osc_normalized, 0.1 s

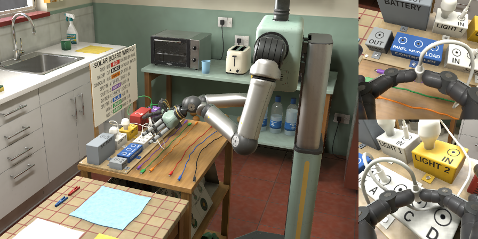R 665 -85 76, 77 48 -42, 52 -85 -3, 5, tips 0 -14 130, 23 77 145, 0 9 131, -23 78 145. L 574 135 150, 79 6 -61, 7 -100 -1, 6, tips 0 14 128, 23 -78 145, 0 -10 132, -23 -82 144. Base. Camera -29 1867 947, 25 -89 -37, -96 -27 1

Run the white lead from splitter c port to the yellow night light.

[0.005, -0.003, -0.007, 0.010, -0.004, 0.001, 1.00, 0.000, 0.000, 0.000, 0.000, 0.000, 0.000, 0.000, 0.000, 0.000, 0.000, 0.000, 0.000, 0.000, 0.000, 0.000, 0.000, 0.000, 0.000, 1.00, 0.000, 0.000, 0.000, 0.000, 0.000, 0.000, 0.000, 0.000, 0.000, 0.000, 0.000, 0.000, 0.000, 0.000, 0.000]
